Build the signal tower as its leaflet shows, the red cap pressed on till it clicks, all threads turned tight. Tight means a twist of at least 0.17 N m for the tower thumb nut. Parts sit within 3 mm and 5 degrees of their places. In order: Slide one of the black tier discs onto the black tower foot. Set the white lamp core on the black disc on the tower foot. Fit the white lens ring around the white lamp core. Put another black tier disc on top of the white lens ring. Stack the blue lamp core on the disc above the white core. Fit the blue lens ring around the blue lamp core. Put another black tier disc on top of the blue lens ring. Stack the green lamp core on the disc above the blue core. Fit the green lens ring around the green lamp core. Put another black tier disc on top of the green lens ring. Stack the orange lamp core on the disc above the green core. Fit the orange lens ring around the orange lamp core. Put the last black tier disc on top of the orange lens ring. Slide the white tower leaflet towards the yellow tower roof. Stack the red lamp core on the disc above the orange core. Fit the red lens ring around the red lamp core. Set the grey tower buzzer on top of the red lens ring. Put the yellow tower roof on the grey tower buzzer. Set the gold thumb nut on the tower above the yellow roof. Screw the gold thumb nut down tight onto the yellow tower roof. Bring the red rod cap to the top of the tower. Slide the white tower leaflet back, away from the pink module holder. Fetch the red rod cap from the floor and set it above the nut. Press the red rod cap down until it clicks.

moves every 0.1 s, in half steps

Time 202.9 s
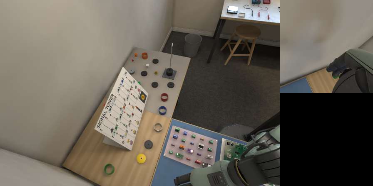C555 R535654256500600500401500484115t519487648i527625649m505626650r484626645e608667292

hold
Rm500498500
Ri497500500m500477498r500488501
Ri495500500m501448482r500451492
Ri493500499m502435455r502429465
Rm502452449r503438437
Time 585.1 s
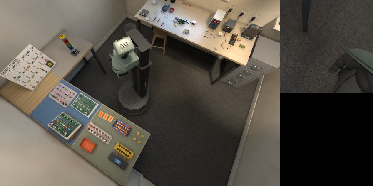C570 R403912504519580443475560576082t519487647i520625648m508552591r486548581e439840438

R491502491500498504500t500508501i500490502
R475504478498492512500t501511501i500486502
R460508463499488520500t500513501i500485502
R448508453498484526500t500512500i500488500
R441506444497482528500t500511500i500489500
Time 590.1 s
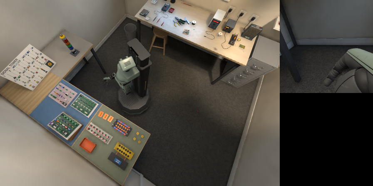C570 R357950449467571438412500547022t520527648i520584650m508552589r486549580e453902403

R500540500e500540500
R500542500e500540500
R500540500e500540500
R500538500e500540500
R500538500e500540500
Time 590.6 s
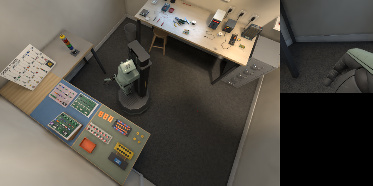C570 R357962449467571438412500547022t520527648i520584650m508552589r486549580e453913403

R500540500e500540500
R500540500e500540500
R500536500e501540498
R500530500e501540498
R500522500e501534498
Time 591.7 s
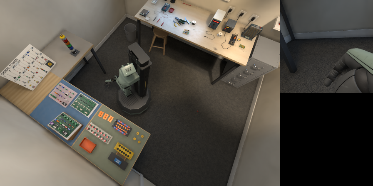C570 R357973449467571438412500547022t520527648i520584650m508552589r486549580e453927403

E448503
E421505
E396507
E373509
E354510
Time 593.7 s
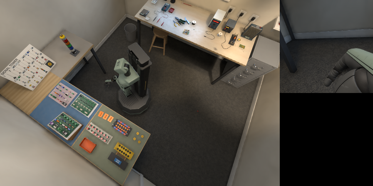C570 R357973449467571438412500547022t520527648i520584650m508552589r486549580e453927403

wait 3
B499500499
B497500496
B494500492
B492500489
B490500487
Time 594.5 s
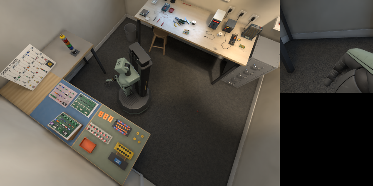C570 R360973452465571439413500549022t520527648i520584650m508552589r486549580e455927405

B487500484
B484500480
B482500477
B480501474
R501500502 B478501471
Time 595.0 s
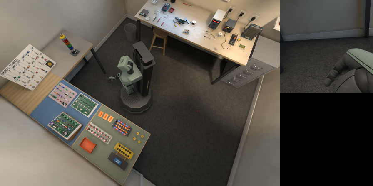C570 R371973466461571441417500556022t520527648i520584650m508552589r486549580e462927411

B476501470
B474501468
B472501464
B469501461
B467501459
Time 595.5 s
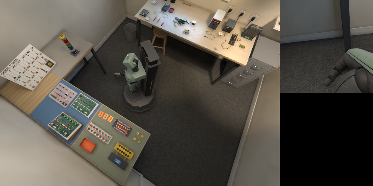C570 R392973487453571447425500566022t520527648i520584650m508552589r486549580e476927420

B465502456
B464502453
B462502452
B460502451
B458502448
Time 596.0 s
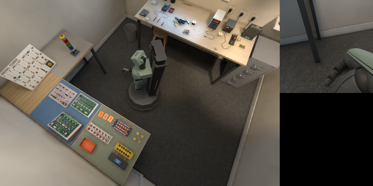C570 R426973511444571456438500579022t520527648i520584650m508552589r486549580e496927430

B457502445
B455503443
B454503441
B452503441
B451503440
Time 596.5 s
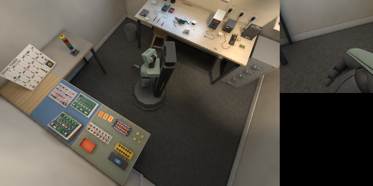C570 R472973531436571470457500590022t520527648i520584650m508552589r486549580e522927437

B450503437
B450503435
B449504434
R502500501 B447504433
B446504434
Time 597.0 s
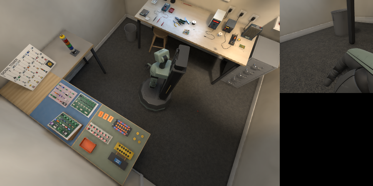C570 R528973541431571487482500598022t520527648i520584650m508552589r486549580e552927437

B445504433
B445504431
B445504431
B445504430
B444504430
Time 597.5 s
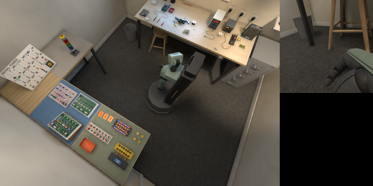C570 R589973535430571506509500600022t520527648i520584650m508552589r486549580e584927429

B444504430
B444504430
B444505429
B444505429
B444504432
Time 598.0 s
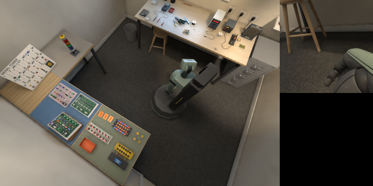C570 R648973512434571526536500593022t520527648i520584650m508552589r486549580e614927411

B445504434
B445504433
B446504433
B447504435
B447504436
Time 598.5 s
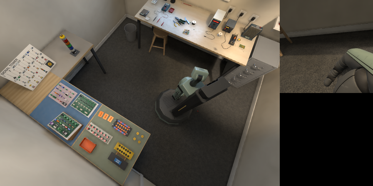C570 R696973476443571542560500580022t520527648i520584650m508552589r486549580e636927387

B448504438
B449504439
R498500501 B450503441
B451503443
B453503444
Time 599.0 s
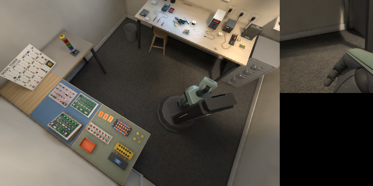C570 R730973431456571555578500563022t520527648i520584650m508552589r486549580e651927360

B454503445
B455502448
B456502450
B458502450
B460502452
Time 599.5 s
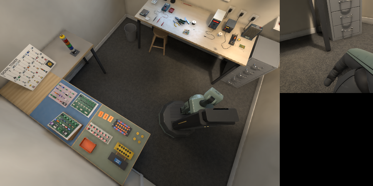C570 R751973385469571564590500544022t520527648i520584650m508552589r486549580e657927334

B462502455
B464502457
B465501459
B467501463
B469501464
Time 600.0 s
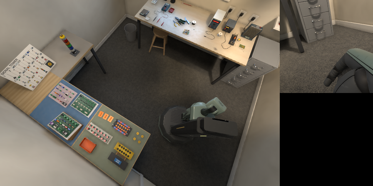C570 R760973347481571568596500527022t520527648i520584650m508552589r486549580e658927313

B471501466
B473501469
R499500502 B475500471
B477500474
B479500476
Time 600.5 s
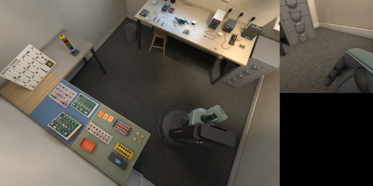C570 R761973318490571570599500515022t520527648i520584650m508552589r486549580e657927297

B482500477
B484500479
B486500481
B489500484
B491500488
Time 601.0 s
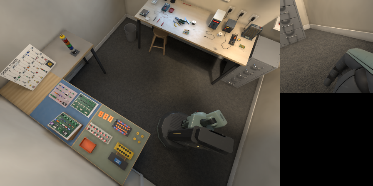C570 R761973301495571571600500508022t520527648i520584650m508552589r486549580e655927288

R499500502 B493500490
B496500493
R500500500
hold
hold
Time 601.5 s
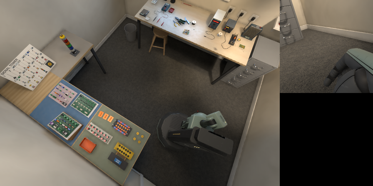C570 R760973297496571570600500506022t520527648i520584650m508552589r486549580e654927286

B500500500
R500492500e500492500
R500476500e500476500
R500462500e500462500
R500458500e500458500
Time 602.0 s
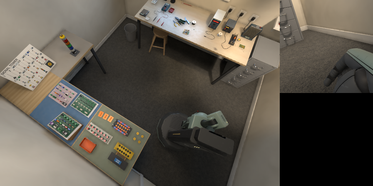C570 R760968297496571570600500506022t520527648i520584650m508552589r486549580e654922286

R500462500e500458500
R500474500e500470500
hold
hold
hold
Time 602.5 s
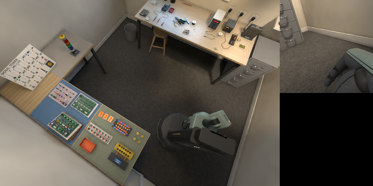C570 R760962297496571570600500506022t520527648i520584650m508552589r486549580e654916286

hold
hold
R513506516497494497500
R529516532492488493500
R538526548488484491500
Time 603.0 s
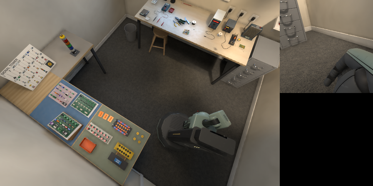C570 R765965302494574567599497512022t520527648i520584650m508552589r486549580e657916285

R540534559487480489500
R537542569485478488500
R527550576484478490500
R513556579486478493500
R502560577487478495500
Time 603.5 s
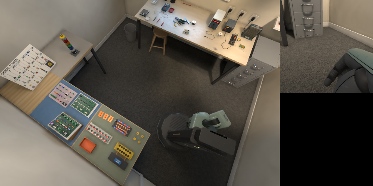C570 R771979321487582555594492534022t520527648i520585650m508552589r486549580e669914286

R490564573487480495500
R481566570488480498500
R470566566487480500500
R463566559487482500500
R460560551489484500500
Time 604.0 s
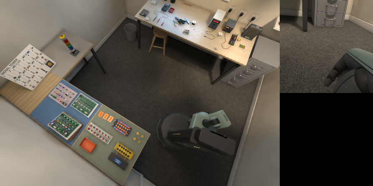C570 R764997339478588542586497551022t520527648i520585650m508552589r486549580e675913290

R461552541491484501500
R466542528494488500500
R472532518496492501500
R482518508
hold
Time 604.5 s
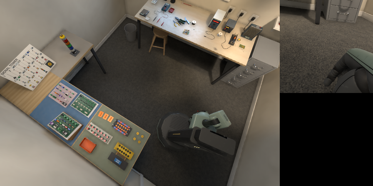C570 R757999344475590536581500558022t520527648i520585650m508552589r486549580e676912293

hold
hold
R494516511500498500500t500503500i500497500
R485532522t500505500i500495500
R482536525
R485534522500500500500t500504500i500496500
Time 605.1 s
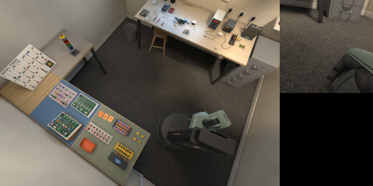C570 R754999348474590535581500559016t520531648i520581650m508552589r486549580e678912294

R489530519t500502500i500497500
R490526516t500505499i501493498m500500498r500500497
R493518512t500501500i500499500m500500501r501500500
R492512510r500500501
R496506505
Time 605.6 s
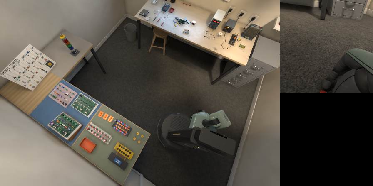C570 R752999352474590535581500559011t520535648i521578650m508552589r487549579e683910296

hold
hold
R496502499i500498500
R495502496t499503501i500495500
hold
Rt499503500i500494500
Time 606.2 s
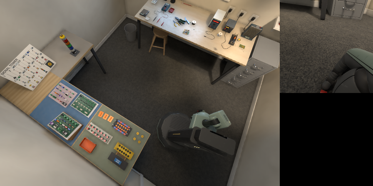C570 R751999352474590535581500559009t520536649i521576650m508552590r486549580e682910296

Rt499505500i501494500
R498502499t499506500i501494500
Ri501494500
Rt499507499i501494500
Rt499505498i500497499
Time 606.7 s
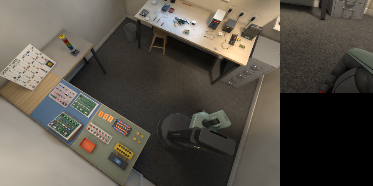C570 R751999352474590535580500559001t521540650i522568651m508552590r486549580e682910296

Rt500508497i501494497m500500498r500500498
R501494498t500511497i502490496m500499496r500500496
R501484496t500511497i502489496
R503476492t500507498i501493498m501500496r500500496
R505468491t501504499i500496499m501500496r500500497
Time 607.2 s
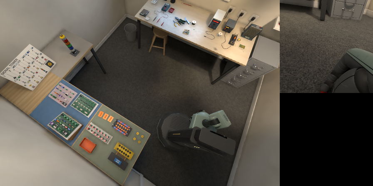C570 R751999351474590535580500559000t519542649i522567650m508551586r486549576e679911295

R509460486m500500496r500500497
R510458484m500500497r500501497
R506474489t501505499i501493498m500501497
Rt501507498r500501498
R500500500t501506499i501494498m500501497r500501498
